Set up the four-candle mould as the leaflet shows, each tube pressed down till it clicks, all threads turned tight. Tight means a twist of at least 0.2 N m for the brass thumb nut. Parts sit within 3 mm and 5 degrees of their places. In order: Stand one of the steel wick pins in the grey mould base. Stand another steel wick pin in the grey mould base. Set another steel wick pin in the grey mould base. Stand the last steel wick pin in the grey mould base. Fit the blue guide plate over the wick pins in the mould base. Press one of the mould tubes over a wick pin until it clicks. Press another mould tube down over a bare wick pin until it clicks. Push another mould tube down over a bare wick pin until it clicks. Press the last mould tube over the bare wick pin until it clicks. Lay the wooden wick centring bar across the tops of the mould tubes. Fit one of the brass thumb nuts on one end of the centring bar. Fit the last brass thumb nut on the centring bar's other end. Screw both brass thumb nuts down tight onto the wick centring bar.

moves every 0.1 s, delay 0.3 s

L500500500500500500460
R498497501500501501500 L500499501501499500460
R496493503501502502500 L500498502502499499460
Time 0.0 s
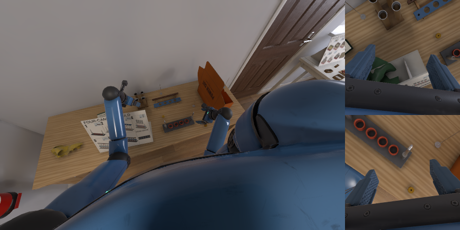C561 R549681352464583541543476587094e541648255 L430656364507589545593510464094e438637266

R491486507501505503500 L500497503503497498500
R486479510502508505500 L500496505506496497470
R481471514503510507500 L500495507507495496500
R477465517503512509500 L499495507507495496500
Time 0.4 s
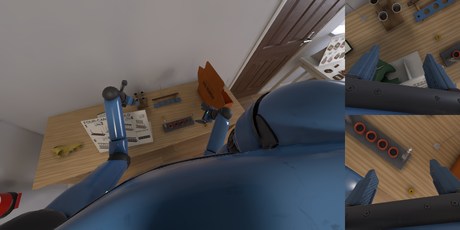C561 R548679353463582543546476586094e541648255 L430655365508588546594510466073e438637266

R475461519503512510500 L500496506506496497500
R474460520504512511500 L500497504504497498500
R474460521504512512500 L500498502502498498500
R474459520504512512500
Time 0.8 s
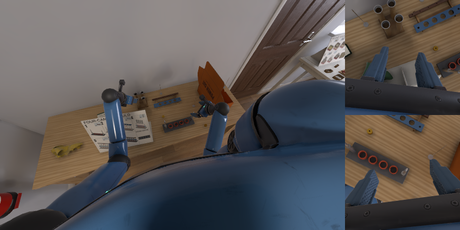C561 R539665360462576552562479576094e543648256 L430653368508583555596508474050e438638264

R474459520504512512500
R474459520504511512500
R476462518504510511500
R479468515504508509500
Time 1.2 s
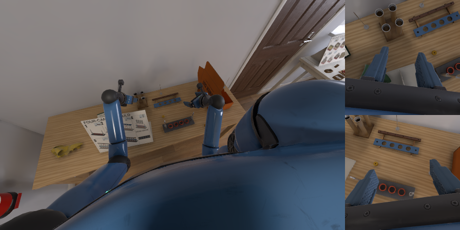C561 R527647369460566563578488562094e544648262 L430653368509581558597506476050e438639263

R485476511503506507500
R490483507502504505500
R495491504501502503500
R498497501
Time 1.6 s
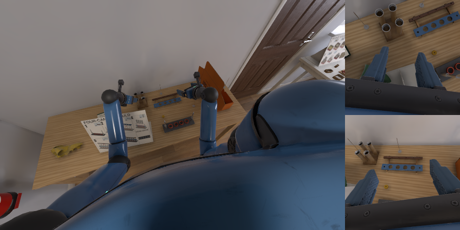C561 R517632376460557572587497550094e545648270 L430653368509581558597506476050e438639263

hold
hold
hold
B502499500
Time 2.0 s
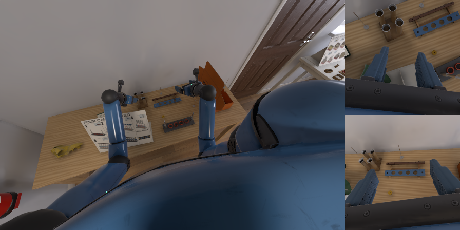C561 R515629378460554574588500547094e544648273 L430653368509581558597506476050e438639263

B505495499
B511489498
B516484497
B521479496
B525475495
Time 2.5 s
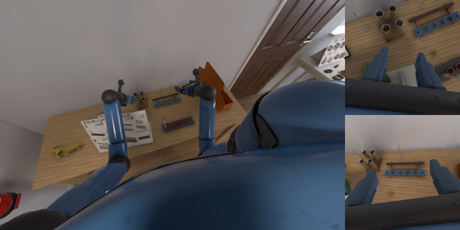C561 R515628378460554574588500547094e544648274 L430653369509581558597506476050e438639264

R502501503 B529472495
B531470495
B533467494
B534466494
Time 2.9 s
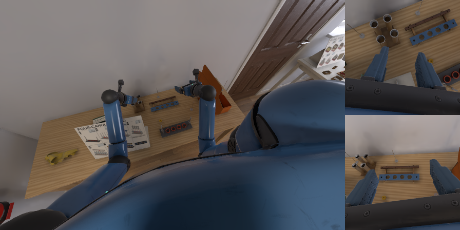C561 R515629378460554574588500547094e544648274 L430653369509581558597506476050e438639263

B534467494
L501500501 B533468494
B532468494
B530471495
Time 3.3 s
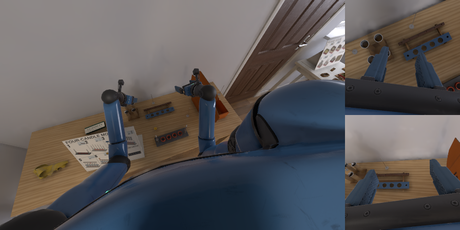C561 R515629378460554574588500547094e544648274 L430653369509581558597506476050e438639263

B526475496
B522479496
B517483497
B512488498
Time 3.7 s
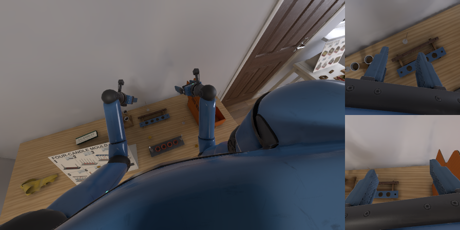C561 R515629378460554574588500547094e544648273 L430653368509581558597506476050e437639262

B507493499
hold
hold
L499503498
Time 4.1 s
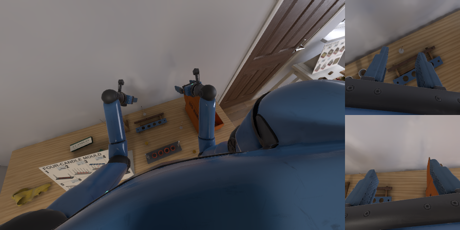C561 R515629378460554574588500547094e544648272 L430653368509581558597506476050e437639262

L500510500501499499500
L500519502502498499500
L500527503503498498500
L500534504504497497500
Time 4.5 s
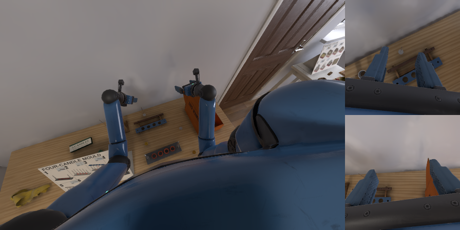C561 R515629378460554574588500547094e544648274 L430653369509581558597506476050e438639263

L500541503505497497500
L499543503506497497500
L499542503506496497500
L499536502505497497500
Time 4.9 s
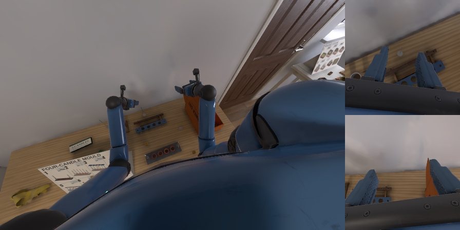C561 R515629378460554574588500547094e544648273 L430665370509578561598504480050e438641258

L500530502504498498500
L500521502503498499500
L500513501
hold
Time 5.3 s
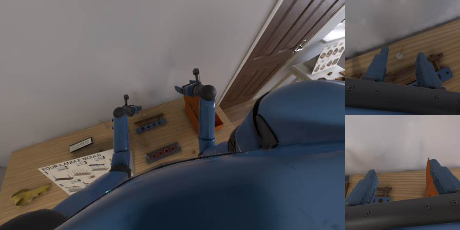C561 R515629378460554574588500547094e544648274 L430683371510573568599501485050e439643253

hold
L500500499
hold
hold
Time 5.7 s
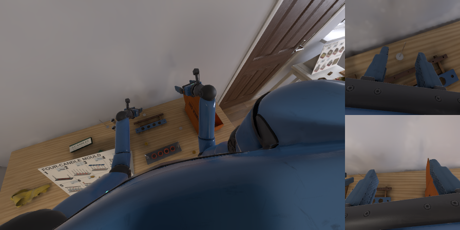C561 R515629378460554574588500547094e544648273 L430689372510571570599500486050e439643252

hold
hold
L501499501
hold
hold
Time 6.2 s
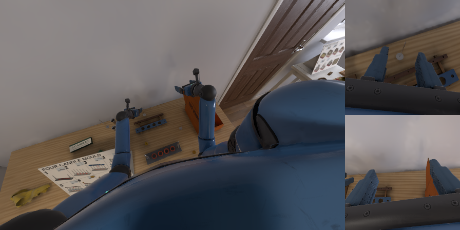C561 R515629378460554574588500547094e544648273 L430690372509571570599500486050e439643252

hold
L501504502500500499480
L502510505
L503517510
L504522513
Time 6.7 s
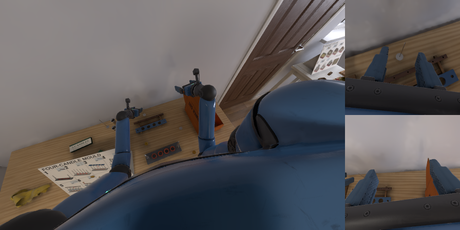C561 R515629378460554574588500547094e544648273 L430689372509571570599500486050e439643253

L505523513
L504521512
L502519510
L501516508
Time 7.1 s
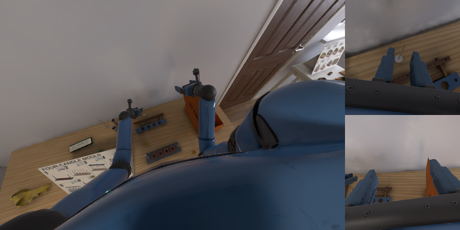C561 R515629378460554574588500547094e544648273 L431697376510571570599499486030e439641258

L501510506
L501506504
hold
L500500500
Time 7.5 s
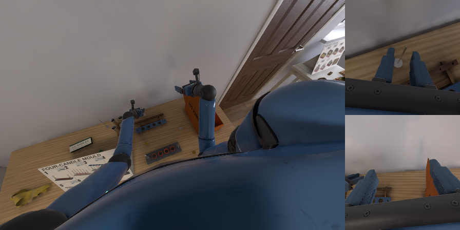C561 R515629378460554574588500547094e544648273 L432706381510571570599499486030e438638265

hold
hold
L500500500500500500470
hold
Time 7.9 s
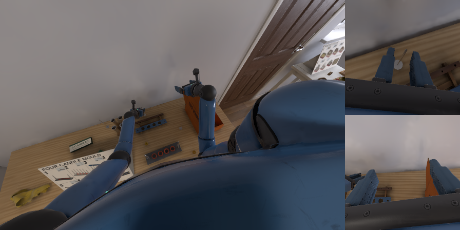C561 R515629378460554574588500547094e544648273 L433707382510571570599499486030e438637267

hold
hold
hold
hold
hold
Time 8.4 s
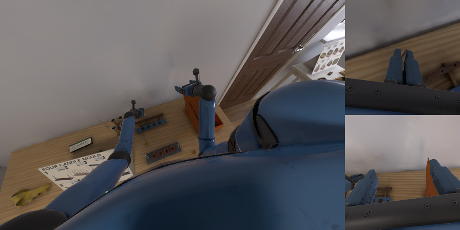C561 R515629378460554574588500547094e544648273 L433707382510571570599499486003e438637267

hold
L500496499
L500492499
L502487498500501500500
L505482495500503500500
L510478488500506500500
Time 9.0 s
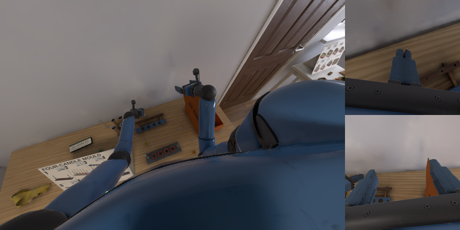C561 R515629378460554574588500547094e544648273 L433707382510571570599499486002e438637267

L515476481500510500500
L521476473500514500500
L525478469501517500500
L527484467501518500500
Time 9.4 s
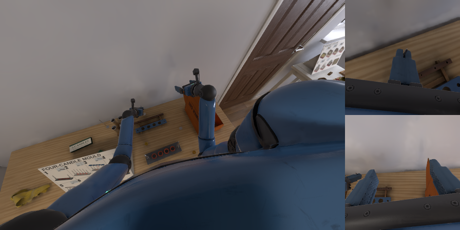C561 R515629378460554574588500547094e544648273 L435699379513571569598500482002e439640261

L528490466500519500500
L527495466499519499500
L527498467500519499500
L526499467500519499500
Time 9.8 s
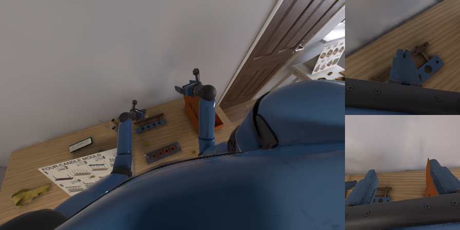C561 R515629378460554574588500547094e544648273 L445690366528571565591501459002e441644249

L526500467500518500500
L525500467500518500500
L525500467500519499500
L524500468499519499500
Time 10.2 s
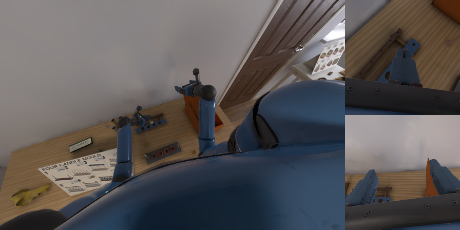C561 R515629378460554574588500547094e544648273 L457689351546571554576500436002e442647241

L522501469499519500500
L521500470500518500500
L521500471500518500500
L519500473500517500500
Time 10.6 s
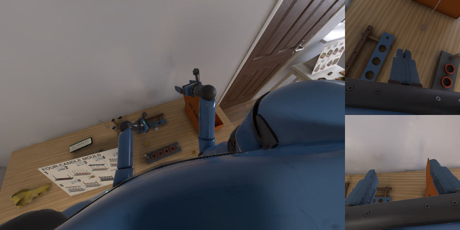C561 R515629378460554574588500547094e544648273 L468689337559571539556500417002e444647235

L515500478500514500500
L511500485500510499500
L506500491500506499500
L503500495
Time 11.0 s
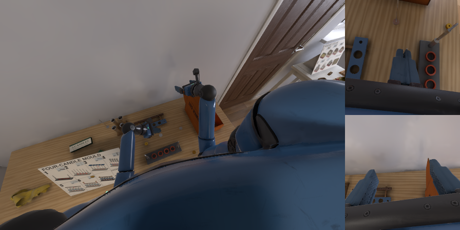C561 R515629378460554574588500547094e544648273 L477689324567571522532500405002e444648231

hold
hold
hold
L503500497
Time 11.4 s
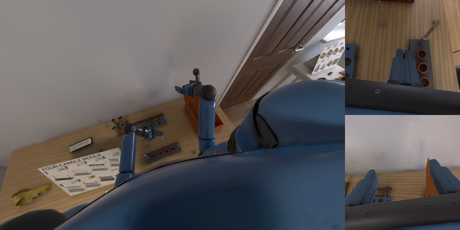C561 R515629378460554574588500547094e544648273 L480689320569571516522500402002e445648231

L508501493
L516503486
L522504481
L525504477
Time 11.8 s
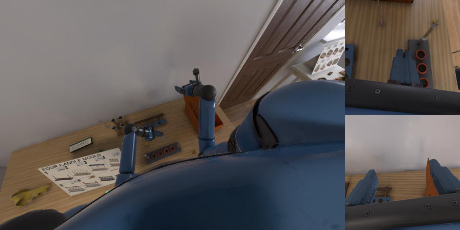C561 R515629378460554574588500547094e544648273 L482689319569571516522500402002e445648230

L526504477
L524507478
L520509482499501500500
L513512488
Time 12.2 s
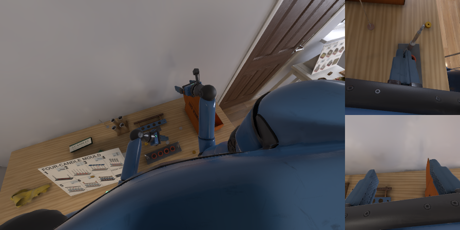C561 R515629378460554574588500547094e544648273 L491691310569571516522500402002e445648222

L507515494500500500500
L503516497
L500515499
L499513500
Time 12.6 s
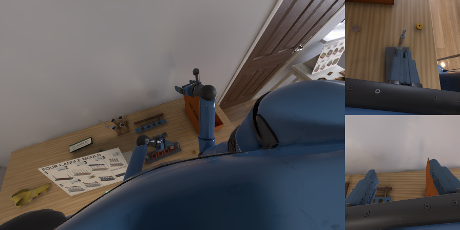C561 R515629378460554574588500547094e544648273 L499696304569571515521500402002e444648217

L500510500
L500507500
L500504500
hold
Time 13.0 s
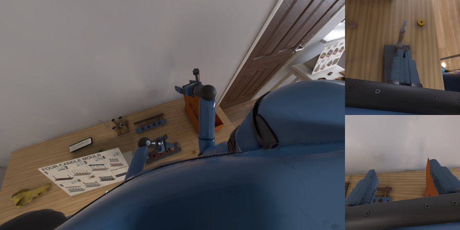C561 R515629378460554574588500547094e544648273 L499702303569571515521500402002e444648217

hold
L500500500
hold
L500500500500500500514
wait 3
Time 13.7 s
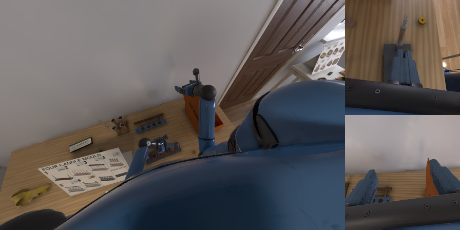C561 R515629378460554574588500547094e544648273 L499704303569571515521500402001e444648217

hold
hold
L498497499
L494494498
L490490498
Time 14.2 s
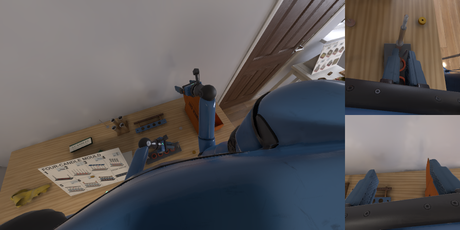C561 R515629378460554574588500547094e544648273 L499704303569571515521500402015e444648217

L486485498
L481482499500498500500
L477480503500495500535
L473480509500492500500
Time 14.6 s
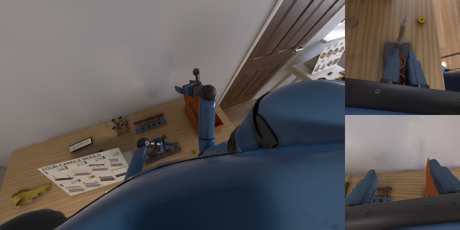C561 R515629378460554574588500547094e544648273 L497701303569571515521500402015e444648216

L470481514500489501500
L468481520499485501500
L466480525499482501500
L464479527499482502500
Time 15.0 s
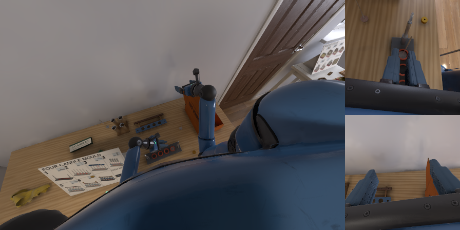C561 R515629378460554574588500547094e544648273 L487693304568571520528500404015e445647212

L462480527499482502500
L460479527500482501500
L459478528500482501500
L459478528499482501500
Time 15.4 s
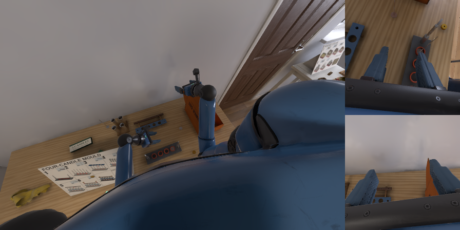C561 R515629378460554574588500547094e544648273 L471684314559573535551500414050e446648214

L458477528499483502500
L457479527499484502500
L457484524499484501500
L456491519499483501500
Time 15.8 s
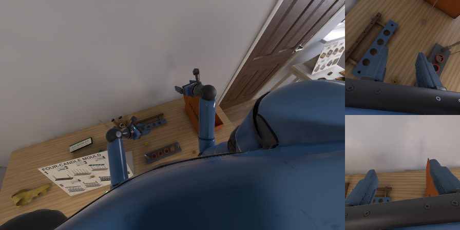C561 R515629378460554574588500547094e544648273 L453674326547574549573499431050e445648222

L455498514499482501500
L454506509499482501500
L452513505499482501500
L451516503499482501500
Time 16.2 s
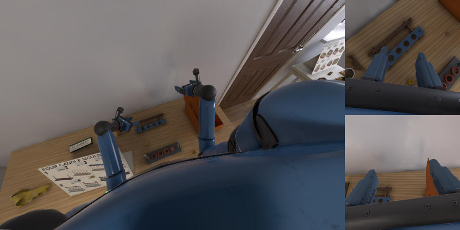C561 R515629378460554574588500547094e544648273 L434667336532575557587499452050e442648231

L451517503499482501500
L449518503498482501500
L448518502498482501500
L448518502499482501500
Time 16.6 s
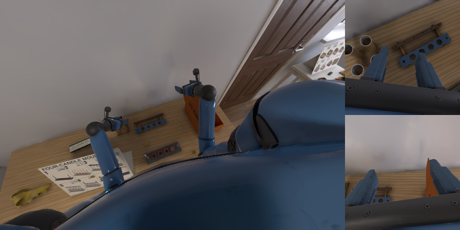C561 R515629378460554574588500547094e544648273 L413672339515576563597499477050e440647234

L448518502499482501500
L448518502498482500500
L449518501498483500500
L453516501499485501500
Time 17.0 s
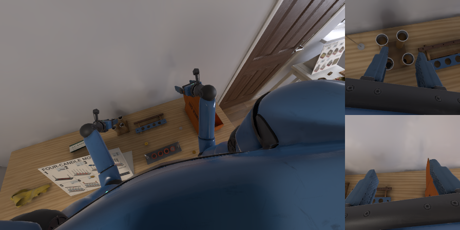C561 R515629378460554574588500547094e544648273 L390680340498578563600499504050e435647238

L461514501499488501500
L473510500499491500500
L483505500499494500500
L493502500
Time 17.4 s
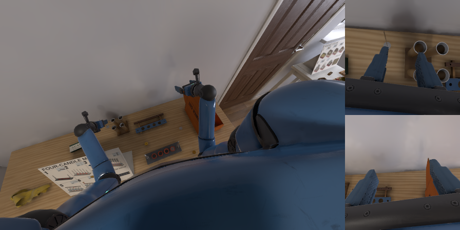C561 R515629378460554574588500547094e544648273 L367687340483579558596500529050e428644244

hold
hold
L500500500
L500501500500500500479
